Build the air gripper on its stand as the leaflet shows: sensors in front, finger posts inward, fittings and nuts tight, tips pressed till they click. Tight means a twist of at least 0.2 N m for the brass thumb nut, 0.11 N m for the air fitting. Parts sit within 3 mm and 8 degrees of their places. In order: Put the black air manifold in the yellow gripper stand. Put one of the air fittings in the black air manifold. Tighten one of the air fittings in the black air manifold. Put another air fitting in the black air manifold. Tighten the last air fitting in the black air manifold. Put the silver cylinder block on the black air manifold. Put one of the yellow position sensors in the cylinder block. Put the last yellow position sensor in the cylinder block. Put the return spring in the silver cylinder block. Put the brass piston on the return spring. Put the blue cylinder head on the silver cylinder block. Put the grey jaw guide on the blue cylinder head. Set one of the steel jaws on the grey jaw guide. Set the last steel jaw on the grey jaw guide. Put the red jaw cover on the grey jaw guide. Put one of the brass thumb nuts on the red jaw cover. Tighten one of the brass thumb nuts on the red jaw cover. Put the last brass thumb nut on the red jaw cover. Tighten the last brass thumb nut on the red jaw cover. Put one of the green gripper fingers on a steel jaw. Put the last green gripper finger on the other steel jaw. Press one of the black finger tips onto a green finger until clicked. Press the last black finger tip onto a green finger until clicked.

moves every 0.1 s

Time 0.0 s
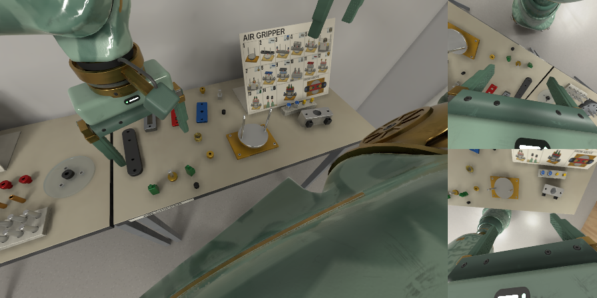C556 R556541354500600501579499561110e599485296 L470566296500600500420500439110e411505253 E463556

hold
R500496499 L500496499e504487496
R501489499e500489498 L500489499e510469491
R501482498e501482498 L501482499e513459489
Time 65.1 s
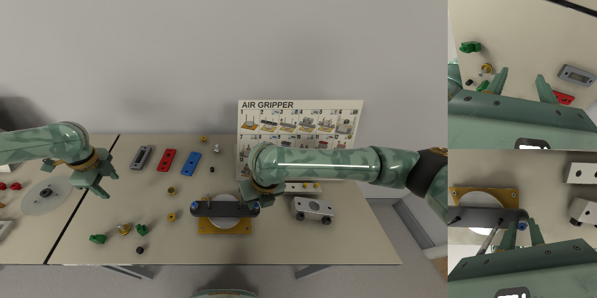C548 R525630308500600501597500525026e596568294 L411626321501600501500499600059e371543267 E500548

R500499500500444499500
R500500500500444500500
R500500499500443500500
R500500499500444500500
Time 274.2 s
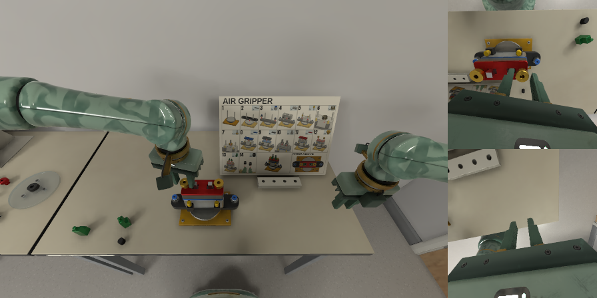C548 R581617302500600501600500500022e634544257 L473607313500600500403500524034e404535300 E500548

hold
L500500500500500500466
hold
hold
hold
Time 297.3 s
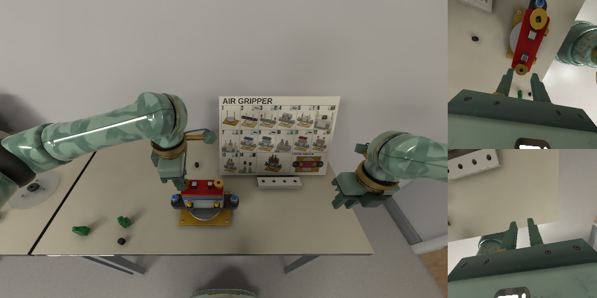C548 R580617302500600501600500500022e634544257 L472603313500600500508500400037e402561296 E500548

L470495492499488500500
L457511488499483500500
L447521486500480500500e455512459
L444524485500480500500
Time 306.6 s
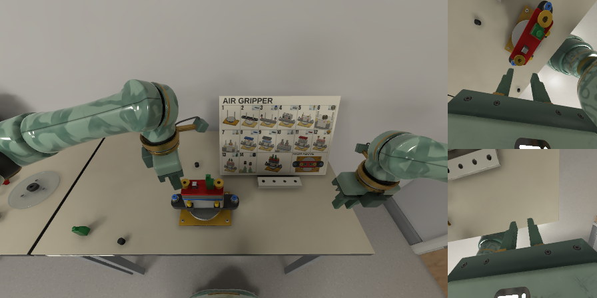C548 R581616302500600501600500500022e634544256 L467598309501600500537500407037e401557296 E500548

L440520487500467500500
L439520487500468500500
L439519487499469500500
L439519487499469501500
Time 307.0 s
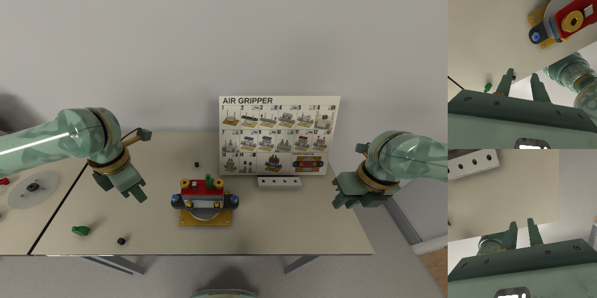C548 R581616302500600501600500500022e634544256 L442607304502600500575499434037e378558275 E500548

L440518487500470501500
L440517487500472500500
L439517486500473500500
L440517486500474501500
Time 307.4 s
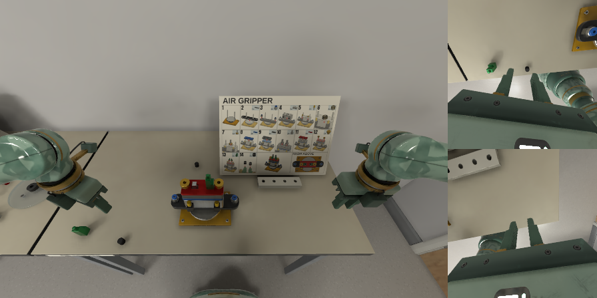C548 R581616302500600501600500500022e634544256 L416614298501600500596499471037e365552251 E500548

L442518487500477501500
L444519487500479500500
L452520489500484500500
L464521491500490500500
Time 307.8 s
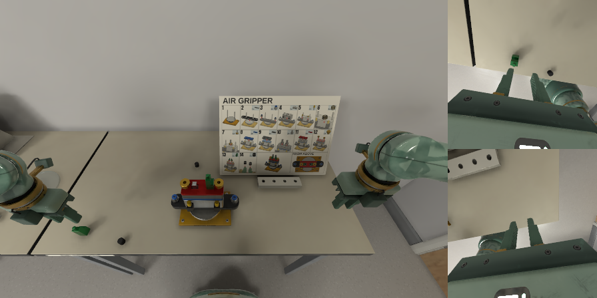C548 R581616302500600501600500500022e634544257 L394623294501600500600499498037e362541235 E500548

L479520495500495501500
L491515498
L498510499
hold
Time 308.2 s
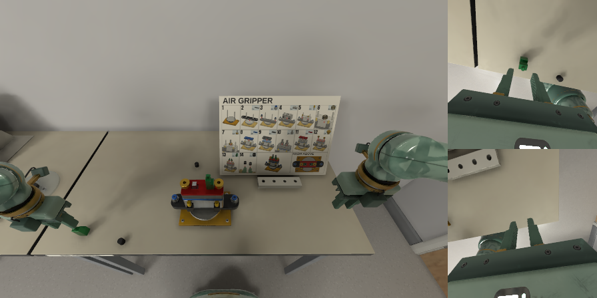C548 R581616302500600501600500500022e634544256 L391629293501600500600499501037e361541234 E500548

hold
L501499500
hold
L501502500
L501508500
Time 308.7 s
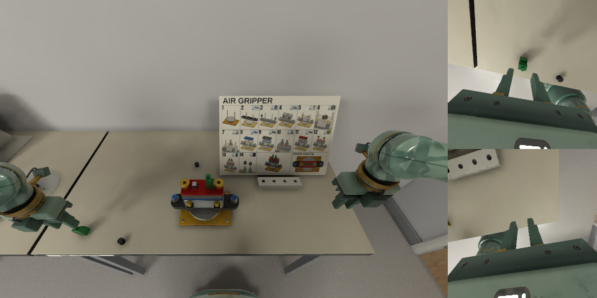C548 R581616302500600501600500500022e634544256 L391630293501600500600499501037e361542235 E500548

L500514500
L500518500
L500520500
L501519500
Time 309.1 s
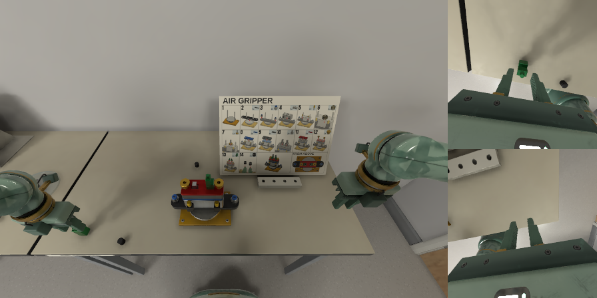C548 R581616302500600501600500500022e634544256 L391636293501600500600499501037e362545237 E500548

L500516499
L500510499
L499505500
L500502500
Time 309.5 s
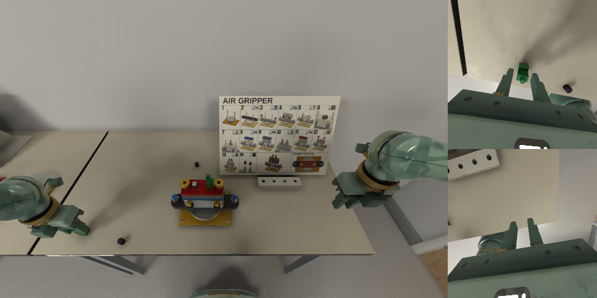C548 R581616302500600501600500500022e634544256 L391642293501600500600499501037e362548239 E500548

hold
hold
hold
L500500500500500500463
hold
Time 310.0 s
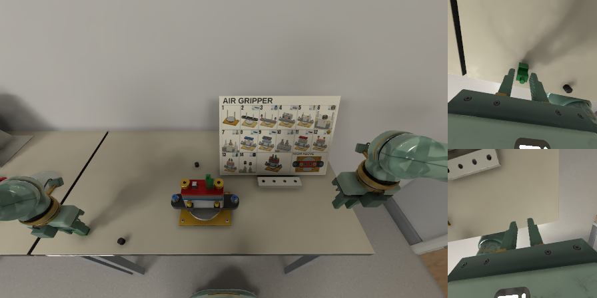C548 R581616302500600501600500500022e634544256 L391642293501600500600499501032e362548239 E500548

hold
hold
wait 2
L500493499
L502484499
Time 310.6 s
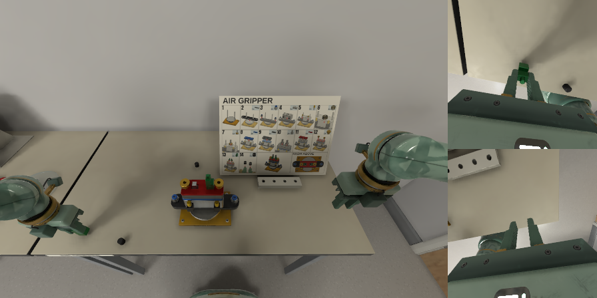C548 R581616302500600501600500500022e634544256 L391641293501600500600499501020e362547238 E500548

L507471501500499500500
L513461503500498499500
L523456506500495500500
L533458508500492500500
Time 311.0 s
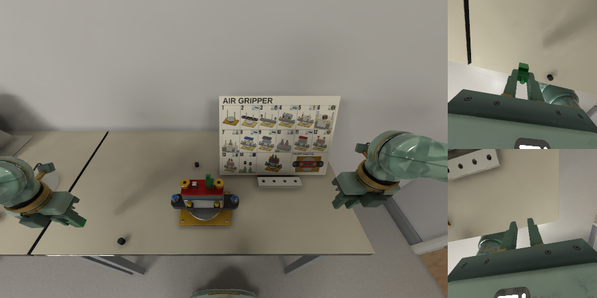C548 R581616302500600501600500500022e634544257 L397626294501600501600499504020e362543236 E500548

L541462511499489500500
L546467512499486499500
L549470512500483499500
L550473512500480500500e512517543
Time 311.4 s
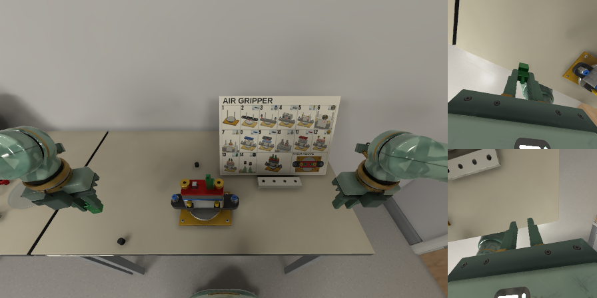C548 R581616302500600501600500500022e634544256 L418610299501600501596499528020e364549247 E500548

L551475513500478500500
L551477513500477500500
L552480512500475500500
L553481512500472499500
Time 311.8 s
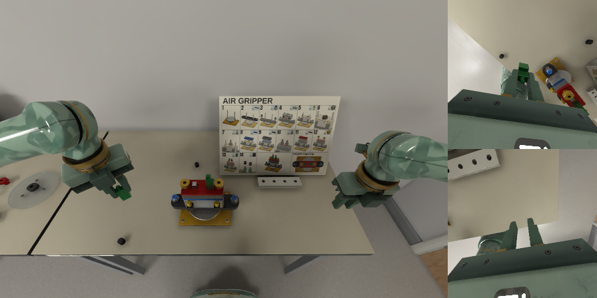C548 R581616302500600501600500500022e634544257 L436602304500600501584499555020e373554269 E500548

L553482512500470499500
L553483512500469499500
L553484512500467499500
L554486511500465499500
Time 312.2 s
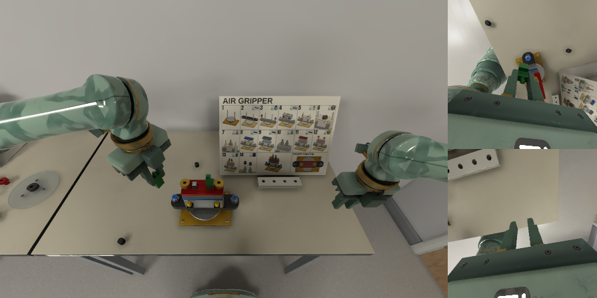C548 R581616302500600501600500500022e634544256 L462594310500600500546500589020e389548289 E500548

L552490511500464500500
L548496509500465499500
L536506506501474499500
L522515503501484499500
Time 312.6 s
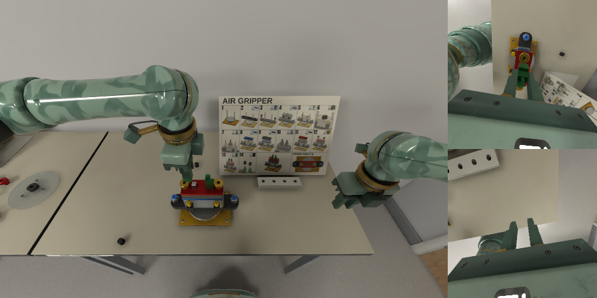C548 R580616302500600501600500500022e634544256 L479594313499600500504500600020e407541301 E500548

L509516502
L502512501500498499500
hold
L500502499
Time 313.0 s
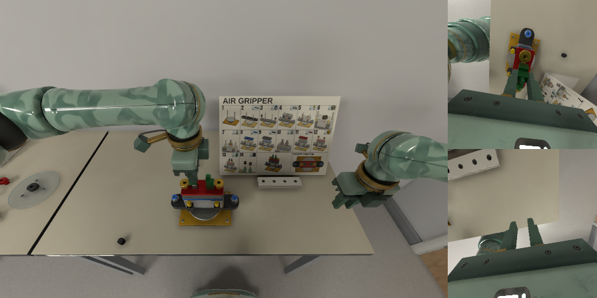C548 R581616302500600501600500500022e634544256 L481599313500600500500500600020e409545302 E500548

hold
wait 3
L499501499
L499502499
L499503499500500499500
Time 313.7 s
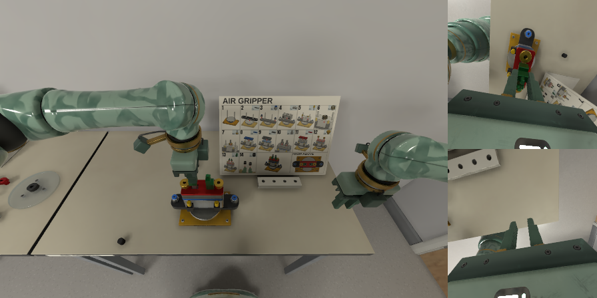C548 R581616302500600501600500500022e634544256 L481599313500600500500500600020e409545302 E500548

L499504500
L499505500
L500505500
L500504499
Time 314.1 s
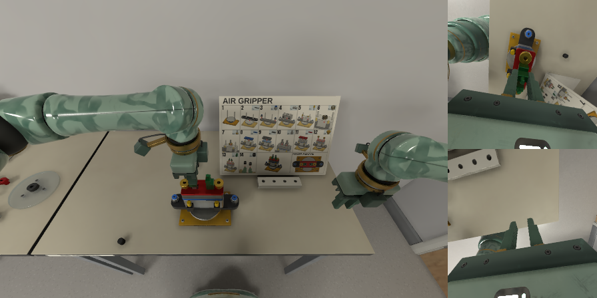C548 R581616302500600501600500500022e634544256 L480601313501600500500500600020e408547301 E500548

L500503499
hold
hold
hold
L500502499
